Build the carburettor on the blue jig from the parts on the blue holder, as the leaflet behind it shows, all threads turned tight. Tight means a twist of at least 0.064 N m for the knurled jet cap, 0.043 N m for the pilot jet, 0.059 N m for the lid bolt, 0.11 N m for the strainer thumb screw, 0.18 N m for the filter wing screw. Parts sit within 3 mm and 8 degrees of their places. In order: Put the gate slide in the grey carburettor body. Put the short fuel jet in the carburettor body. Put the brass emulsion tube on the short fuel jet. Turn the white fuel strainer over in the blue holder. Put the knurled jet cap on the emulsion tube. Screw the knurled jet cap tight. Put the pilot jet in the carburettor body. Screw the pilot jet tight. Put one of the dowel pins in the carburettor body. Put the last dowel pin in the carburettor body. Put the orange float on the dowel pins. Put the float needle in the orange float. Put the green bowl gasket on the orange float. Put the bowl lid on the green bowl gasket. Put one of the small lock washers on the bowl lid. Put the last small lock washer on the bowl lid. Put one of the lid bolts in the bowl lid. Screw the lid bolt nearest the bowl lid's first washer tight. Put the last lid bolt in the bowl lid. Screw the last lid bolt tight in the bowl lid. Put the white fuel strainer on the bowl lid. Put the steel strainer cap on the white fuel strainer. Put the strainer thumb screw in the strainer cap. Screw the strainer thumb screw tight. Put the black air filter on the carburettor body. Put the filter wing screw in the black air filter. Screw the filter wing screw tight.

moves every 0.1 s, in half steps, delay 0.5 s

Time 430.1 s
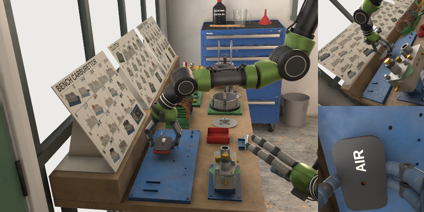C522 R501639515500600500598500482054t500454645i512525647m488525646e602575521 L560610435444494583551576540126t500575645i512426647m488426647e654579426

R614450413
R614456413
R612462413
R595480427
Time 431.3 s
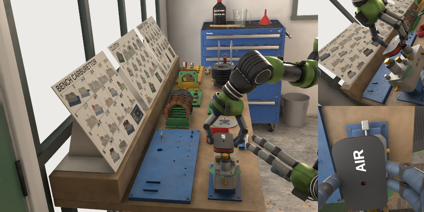C522 R546621480500600500598500482054t500454645i512525647m488525646e634581524 L560610435444494583551576540126t500575645i512426647m488426647e654579425

R501512498
R501514498500504500500
R502514499
R502514501
R502512501
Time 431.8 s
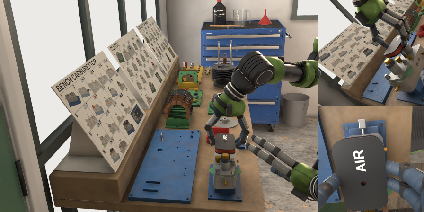C522 R546622480500600500598500482054t500454645i512525647m488525646e634581524 L560610435444494583551576540126t500575645i512426647m488426647e654579425

hold
hold
R502502499
hold
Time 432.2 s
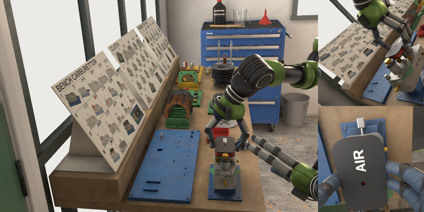C522 R546624479500600500598500480054t500454645i512525647m488525646e634581524 L560610435444494583551576540126t500575645i512426647m488426647e654579425

hold
hold
Rt500507501i500494499m500494499
Rt500502500i500498500m500498500
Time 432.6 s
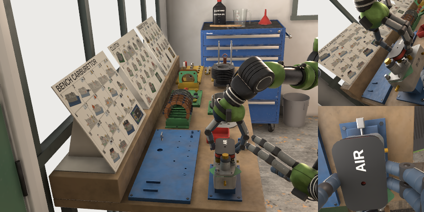C522 R546626480500600500598500480054t500454645i512525647m488525646e634581524 L560610435444494583551576540126t500575645i512426647m488426647e654579425

Rt500499500i500501500m500501500
Rt500498500i500502500m500502500
Rt500497500i500503500m500503500
Rt500496500i500504500m500504500
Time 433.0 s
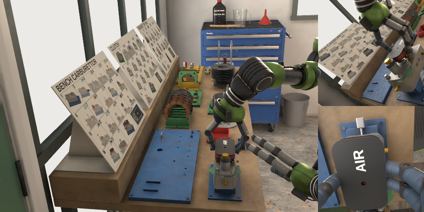C522 R546626479500600500598500480054t500454645i512525647m488525646e634581524 L560610435444494583551576540126t500575645i512426647m488426647e654579425

Rt500489500i500520500m500520500
Rt500491500i500521500m500521500
Rt500496500
Rt500503500
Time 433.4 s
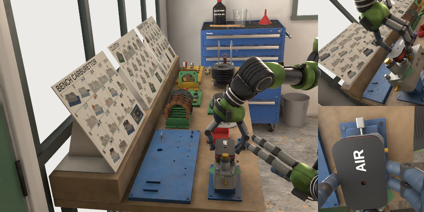C522 R546626479500600500598500480057t500452645i512526647m488527647e634581524 L560610435444494583551576540126t500575645i512426647m488426647e654579425

R502498501t500506500
R502492501t500506500
R502484501
R498470507
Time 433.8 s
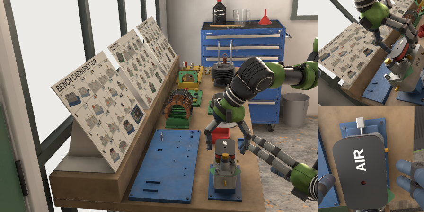C522 R546626479500600500598500480084t500443645i512544647m488544647e634581524 L560610435444494583551576540126t500575645i512426647m488426647e654579425

R490460517
R474458539500502500500
R457464560500504500500t500505500i500497500m500496500
R443476577500508500500t500513500i500489500m500489500
